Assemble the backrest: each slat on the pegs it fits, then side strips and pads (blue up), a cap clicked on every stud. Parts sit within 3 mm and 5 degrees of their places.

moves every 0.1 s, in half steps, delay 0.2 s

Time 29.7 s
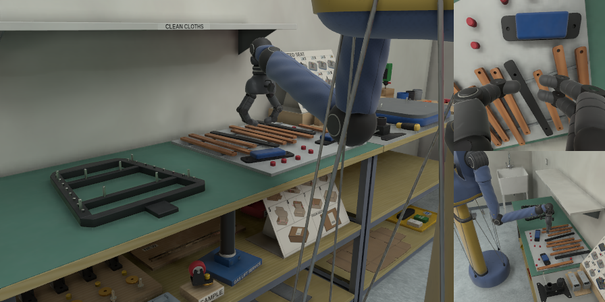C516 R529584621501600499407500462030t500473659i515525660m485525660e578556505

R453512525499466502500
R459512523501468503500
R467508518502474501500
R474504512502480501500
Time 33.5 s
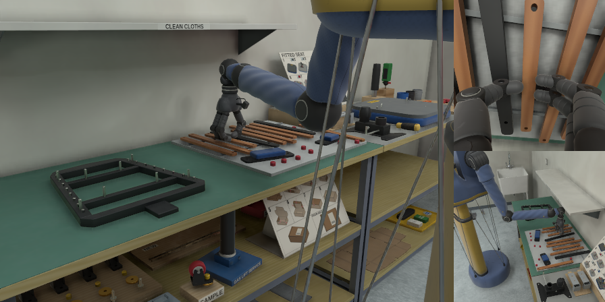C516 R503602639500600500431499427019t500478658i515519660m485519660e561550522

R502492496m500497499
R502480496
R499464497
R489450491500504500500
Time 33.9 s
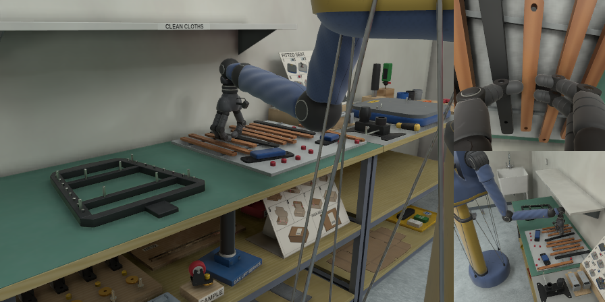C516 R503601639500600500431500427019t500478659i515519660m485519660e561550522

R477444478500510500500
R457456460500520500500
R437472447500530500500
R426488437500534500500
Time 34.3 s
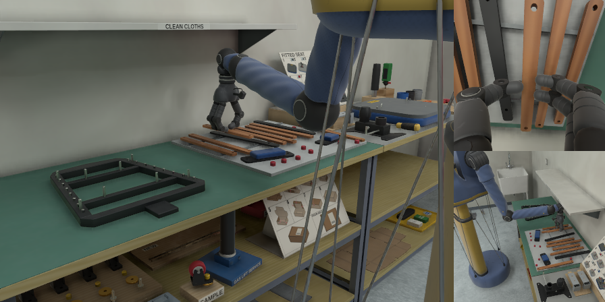C516 R497591634499600500425500433018t500478659i515519660m485519660e559550521

R424496436500536500500e497500497
R422498435499536502500e492498498
R422496435499536502500
R421494433499536502500
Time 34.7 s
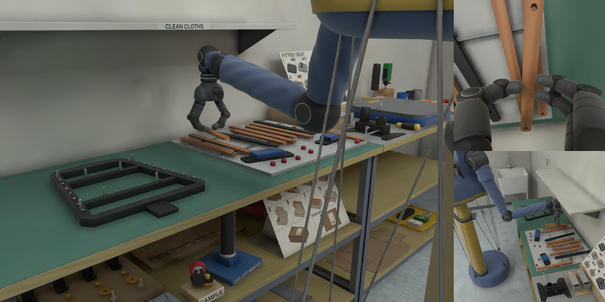C516 R483590622500600501412501453018t500478659i515519660m485519660e560551520

R423494434499536502500
R422496435499534502500
R422498435497534501500
R423496434497536501500
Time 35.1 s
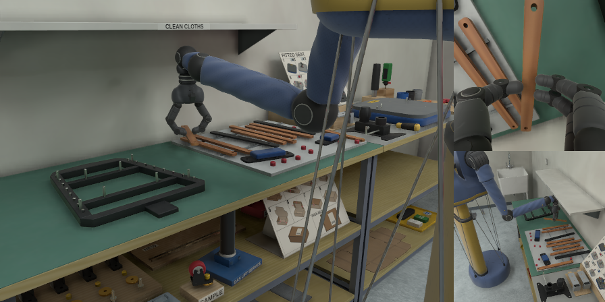C516 R465589608500600501402500479018t500478659i515519660m485519660e558550519

R422496435499536502500
R422494435499536502500
R423496434499536502500
R423496434499534502500
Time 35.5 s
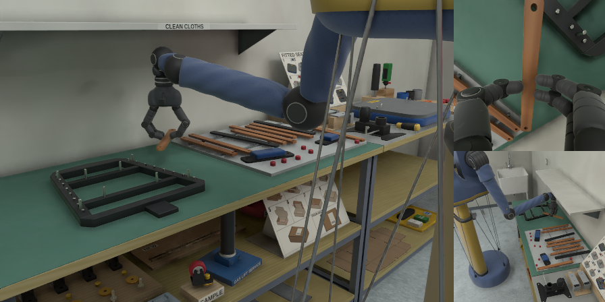C516 R447590594500600500400500507018t500478659i515519660m485519660e552549520

R423496434499534502500
R422496435499536502500
R422496435499536502500
R423494434499536502500
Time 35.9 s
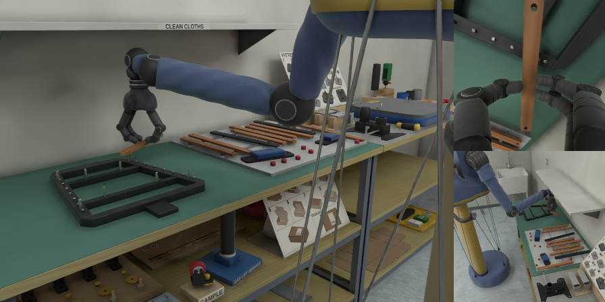C516 R430590580500600500406500534018t500478659i515519660m485519660e544547521

R425496434500536500500
R426496440500532500500
R433496445499530502500
R447500452499526502500
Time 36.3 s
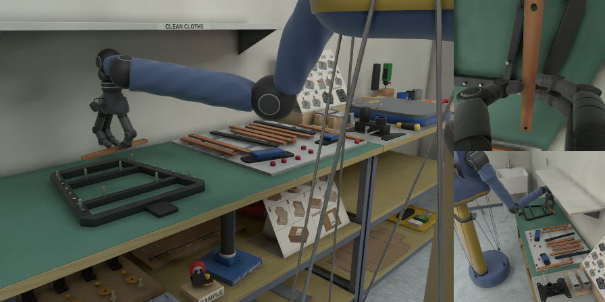C516 R412590566501600500419500559018t500478659i515519660m485519660e531543520

R460504462499520502500
R474508475499512502500
R485510484
R496506494502502501500
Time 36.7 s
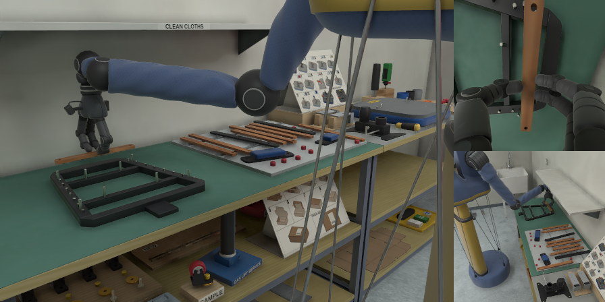C516 R401591557500600500431500572018t500478659i515519660m485519660e521539517

hold
hold
R501496498
hold
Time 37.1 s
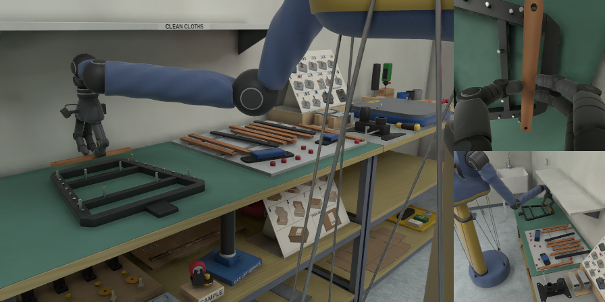C516 R400593556500600500432500573018t500478659i515519660m485519660e519538515

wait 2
R501508498
R501520498
R499522497
R499520497
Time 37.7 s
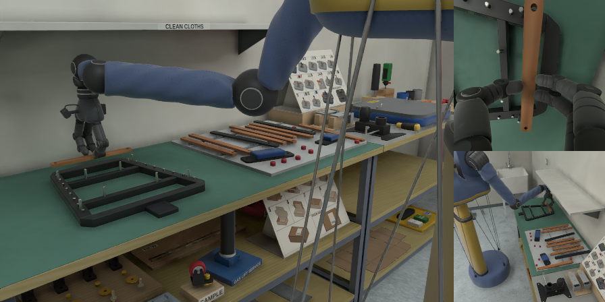C516 R400594556500600500432500573018t500478659i515519660m485519660e519538514

R499516497
R501512498
R503510499
R503508499
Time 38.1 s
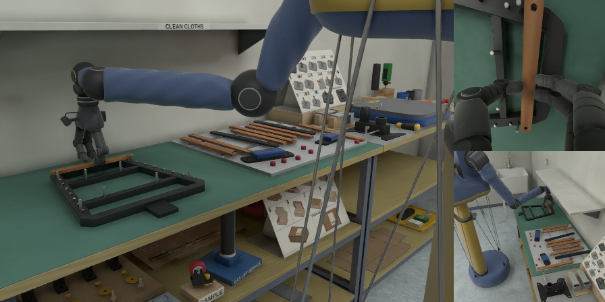C516 R399599556500600500432500573018t500478659i515519660m485519660e518538512

R501504498
hold
hold
hold
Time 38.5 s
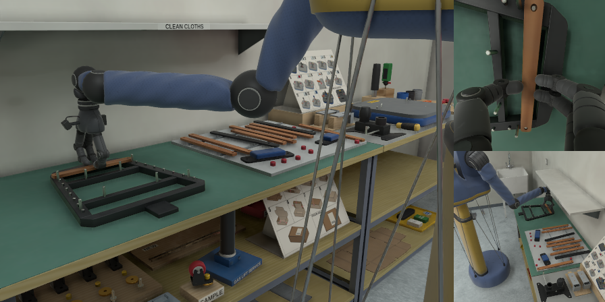C516 R399601556500600500432500573018t500478659i515519660m485519660e518539511

Rt500503499m500498499
Rt500501500i500499500m500499500
Rt500499500i500501500m500501500
Rt500498500i500503500m500503500
Rt500496500i500504500m500504500
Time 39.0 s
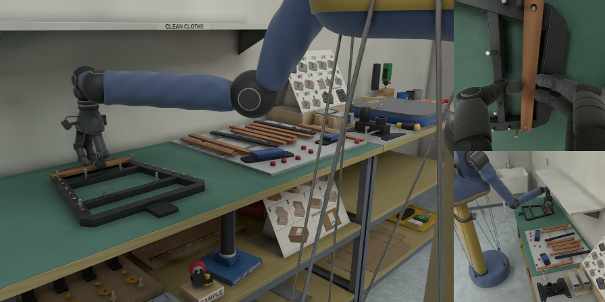C516 R399601556500600500432500573019t500478659i515519660m485519660e518539511

Rt500495500i500506500m500506500
Rt500497500
hold
hold
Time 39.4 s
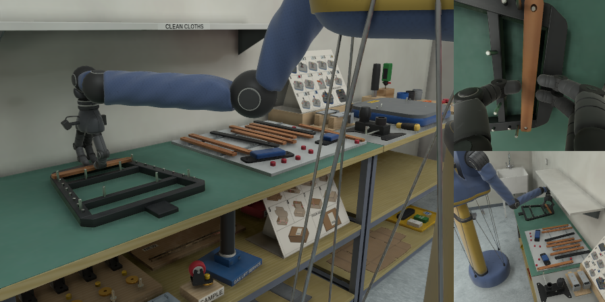C516 R399601556500600500432500573028t500474659i515524660m485524660e518539511

hold
R501494498
R502482496
R504464500
R516450509500496500500
R531444519500492500500e517500541
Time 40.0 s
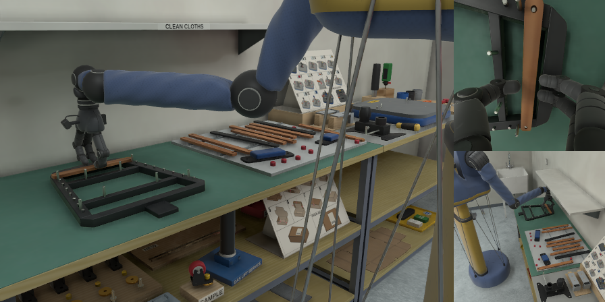C516 R399600556500600500432500573030t500473659i515526660m485526660e518539511

R553456533500486500500e534508540
R572472549499478497500e552516531
R584486556499476497500e560520519
R588496558500474500500e560520512
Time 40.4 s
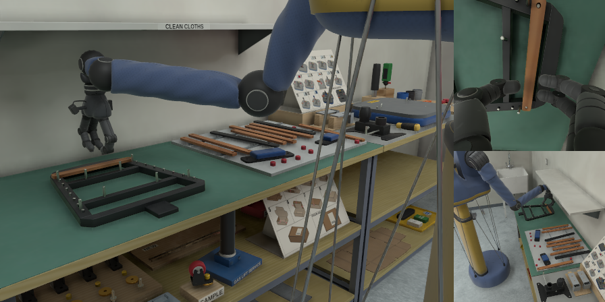C516 R406590560499600501428499569030t500473659i515526660m485526660e525540519

R590498559500474500500
R590498559501476498500
R588498558501474498500
R587498560501474498500
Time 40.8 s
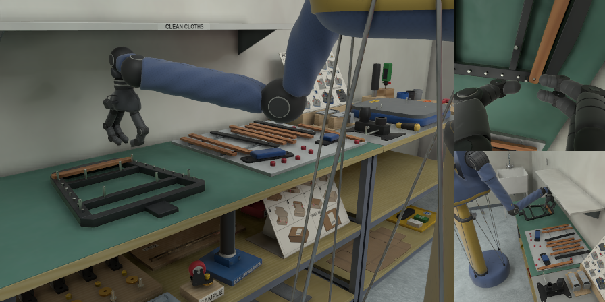C516 R425588573499600500415499553030t500473659i515526660m485526660e540545522

R590498559501476498500
R590498559501476498500
R588496558500474500500
R588496558500474500500
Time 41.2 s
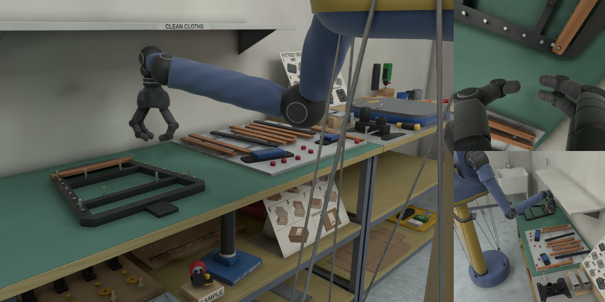C516 R444588587500600500407500536030t500473659i515526660m485526660e553549522

R588498558501474498500
R588498558501474498500
R588498558503476499500e531504505
R588496558503476499500
